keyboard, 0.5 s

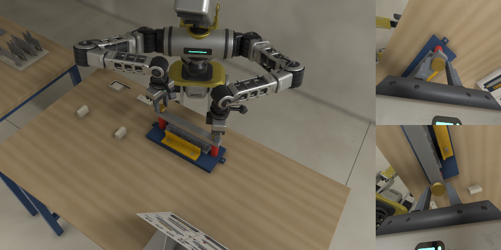R -94 973 902, 0 100 0, -66 0 -75, 38. L 123 975 760, 0 100 0, -9 0 -100, 38. Base. Camera 1119, 1 77 64, 100 -1 0

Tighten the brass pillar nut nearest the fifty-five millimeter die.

R> w1 q61 L> q60
